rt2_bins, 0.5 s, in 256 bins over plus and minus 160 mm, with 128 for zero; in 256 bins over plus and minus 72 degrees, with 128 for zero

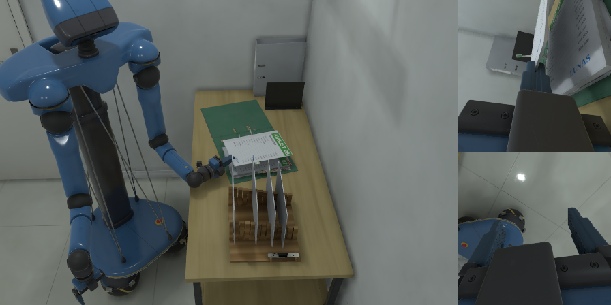R 459 -443 713, 0 0 -100, 0 -100 0, 94. L 443 379 858, 11 99 -1, 5 -1 -100, 2. Base. Camera 1364 -660 2155, -50 55 -67, 74 67 1

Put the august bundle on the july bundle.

0 128 128 128 128 128 128 0 128 127 109 122 119 128 255 128 128 128
